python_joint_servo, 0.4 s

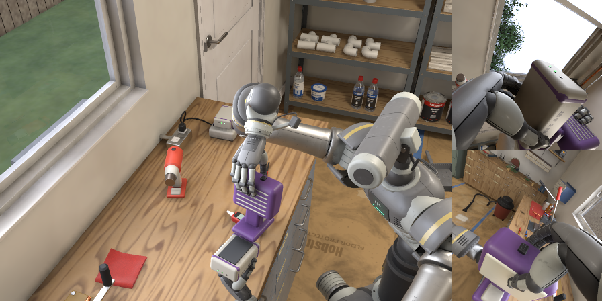R joints 127 32 -50 99 92 -92 39, 580 -39 430, -1 22 -98, 81 58 12, 43, tips 14 9 105, 18 65 105, 4 65 106, -11 65 102, -23 64 91. L joints 93 30 -90 81 -133 -67 -5, 648 1 265, -42 -25 87, -57 82 -4, 69, tips 13 3 105, 17 -79 105, 4 -79 106, -11 -79 103, -23 -70 91. Torso joints 171. Camera 954 702 1179, -30 -73 -61, -92 39 -3
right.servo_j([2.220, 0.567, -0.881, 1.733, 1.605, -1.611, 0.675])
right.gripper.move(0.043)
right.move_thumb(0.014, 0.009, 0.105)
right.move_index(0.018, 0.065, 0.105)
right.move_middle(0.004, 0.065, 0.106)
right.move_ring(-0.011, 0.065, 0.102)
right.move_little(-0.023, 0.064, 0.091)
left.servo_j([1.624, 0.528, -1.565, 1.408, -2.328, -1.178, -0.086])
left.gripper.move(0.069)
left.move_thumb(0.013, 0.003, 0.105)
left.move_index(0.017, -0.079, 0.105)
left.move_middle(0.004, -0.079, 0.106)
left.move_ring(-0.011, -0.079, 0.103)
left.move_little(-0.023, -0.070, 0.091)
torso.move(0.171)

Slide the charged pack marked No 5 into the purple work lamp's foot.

right.servo_j([2.221, 0.567, -0.880, 1.733, 1.606, -1.612, 0.675])
right.gripper.move(0.029)
right.move_thumb(0.017, 0.057, 0.085)
right.move_index(0.017, 0.040, 0.098)
right.move_middle(0.004, 0.049, 0.101)
right.move_ring(-0.011, 0.060, 0.101)
right.move_little(-0.023, 0.062, 0.091)
left.servo_j([1.623, 0.522, -1.562, 1.428, -2.327, -1.168, -0.100])
left.gripper.move(0.054)
left.move_thumb(0.013, -0.043, 0.101)
left.move_index(0.017, -0.048, 0.102)
left.move_middle(0.004, -0.060, 0.103)
left.move_ring(-0.010, -0.072, 0.103)
